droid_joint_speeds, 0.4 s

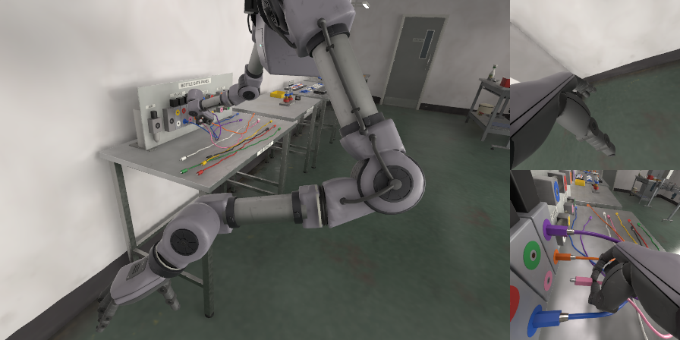R joints 3 39 59 0 -74 145, 327 -737 82, 32 -30 -90, -77 -63 -7, 0, tips 14 36 109, 21 52 111, 5 45 63, -12 43 56, -28 40 51. L joints -33 29 112 14 -41 16, 311 392 64, 0 0 -100, -100 0 0, 96, tips 15 12 123, 26 -105 124, 5 -106 125, -16 -106 122, -40 -102 103. Torso joints 643. Base. Camera 143 750 542, -8 -89 -45, -100 6 5

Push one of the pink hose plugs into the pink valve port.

[0.15, -0.03, -0.18, -0.06, 0.06, -0.07, 1.00, 0.000, 0.003, -0.001, -0.002, -0.002, -0.003, 0.000, 0.001, 0.003, 0.000, 0.000, 0.000, 0.000, 0.000, 0.000, 0.00, 0.00, 0.00, 0.00, 0.00, 0.00, 0.00, 0.000, 0.000, 0.000, 0.000, 0.000, 0.000, 0.000, 0.000, 0.000, 0.000, 0.000, 0.000, 0.000, 0.000, 0.000, 0.000, 0.000, 0.000, 0.000]
